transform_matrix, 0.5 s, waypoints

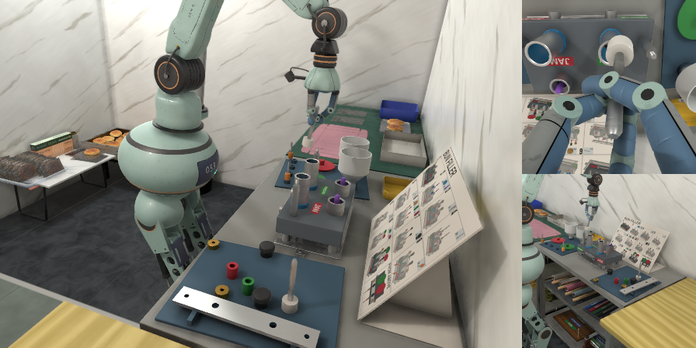R 444 -49 281, -1 -1 -100, 52 86 -1, 19, tips 0 11 134, 4 -19 136, 19 9 132. Base. Camera 604 -993 543, -29 87 -41, 94 34 5
matrix: -0.856 0.517 -0.006 0.444 0.517 0.856 -0.006 -0.049 0.002 -0.009 -1.000 0.281; gripper: 0.019; thumb: 0.000 0.011 0.134; index: 0.004 -0.019 0.136; middle: 0.019 0.009 0.132
base: 0.000 0.000 0.000

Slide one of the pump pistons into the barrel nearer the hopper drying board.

matrix: -0.856 0.517 -0.008 0.443 0.517 0.856 0.000 -0.047 0.007 -0.004 -1.000 0.280; gripper: 0.000; thumb: 0.000 -0.004 0.146; index: 0.004 0.002 0.146; middle: -0.004 0.002 0.147
